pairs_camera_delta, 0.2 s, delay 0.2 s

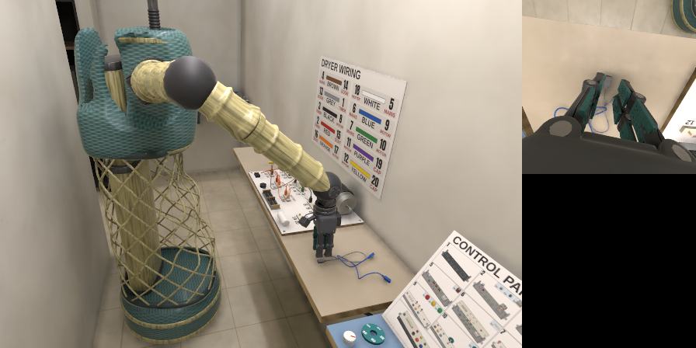R 200 241 1066, 3 89 45, -9 -45 89, 26. Base. Camera 1589, 3 -89 -45

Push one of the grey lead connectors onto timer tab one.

position x=+11 y=+10 z=+4 rotation rx=+0.3 ry=+1.0 rz=-2.1 grip=-6 | base forward=+0 left=+0 turn_left=+0.0
